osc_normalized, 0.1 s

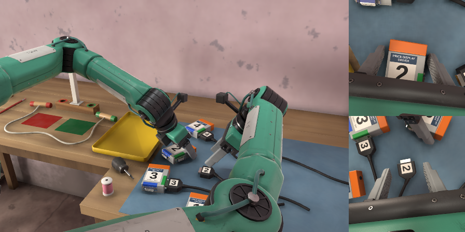R 642 126 67, -42 39 -82, 68 74 1, 57. L 616 256 17, 50 11 -86, 23 -97 1, 77. Camera 270 -464 544, 35 81 -46, 92 -40 0

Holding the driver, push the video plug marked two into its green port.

[0.001, 0.002, -0.001, 0.000, 0.000, 0.000, -0.03, 0.000, 0.001, 0.077, 0.000, 0.000, 0.000, -0.40]
